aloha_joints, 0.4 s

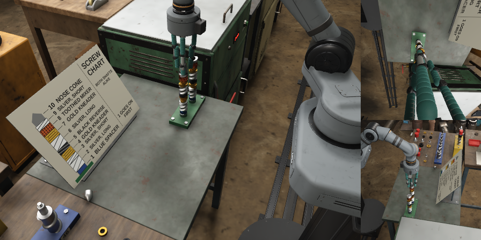R joints 68 -60 36 84 -20 71 -162, 530 -209 248, 0 0 -100, 72 69 0, 37. Torso joints 820. Base. Camera 265 612 841, 23 -67 -70, -95 -32 -1
[1.195, -1.045, 0.633, 1.458, -0.344, 1.239, -2.830, 0.29, 0.820, 0.000, 0.000, 0.000]

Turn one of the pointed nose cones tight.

[1.196, -1.046, 0.632, 1.459, -0.344, 1.239, -2.831, 0.00, 0.820, 0.000, 0.000, 0.000]
